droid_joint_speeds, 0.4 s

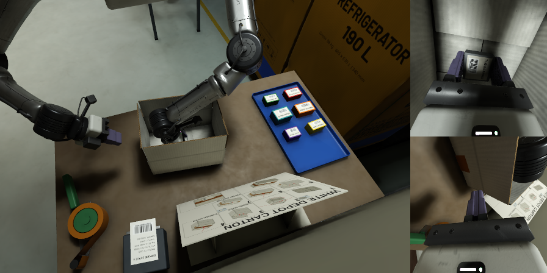R joints 17 57 -37 113 87 -60 38, 414 -237 186, 9 66 -74, 10 74 67, 0. L joints 62 -2 -113 73 64 -83 -10, 417 -33 33, 4 34 -94, 99 -13 0, 53. Torso joints 481. Base. Camera 820 -102 808, -46 18 -87, 33 94 2

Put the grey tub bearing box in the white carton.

[0.00, 0.00, 0.00, 0.00, 0.00, 0.00, 0.00, 1.00, -0.02, -0.01, -0.01, -0.05, -0.01, 0.02, -0.02, 0.29, -0.001, 0.000, 0.000, 0.000]
